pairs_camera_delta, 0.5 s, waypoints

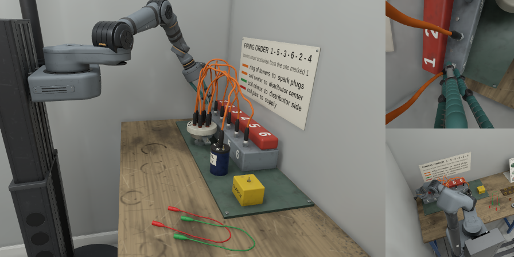R 85 -148 1380, 49 79 38, -35 57 -74, 20. Base. Camera 515, 3 -93 -37

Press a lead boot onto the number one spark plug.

position x=+2 y=+17 z=+6 rotation rx=-0.2 ry=-0.4 rz=+0.6 grip=-10 | base forward=+0 left=+0 turn_left=+0.0
